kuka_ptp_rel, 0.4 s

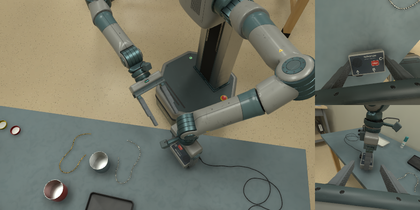R joints 85 -5 -92 87 -94 26 -1, 508 399 122, -4 88 -47, 100 4 0, 82. L joints -36 118 12 106 106 -59 26, 504 531 22, 0 0 -100, 4 -100 0, 100. Torso joints 632. Camera 751 792 1089, -22 -41 -88, -86 51 -2

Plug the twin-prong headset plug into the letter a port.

R: PTP_REL {A1 0.03, A2 0.00, A3 -0.02, A4 0.05, A5 -0.11, A6 -0.02, A7 0.13}
L: PTP_REL {A1 5.07, A2 -1.48, A3 -2.66, A4 -2.44, A5 1.86, A6 -3.49, A7 4.74}
L: GRIP(89.5)
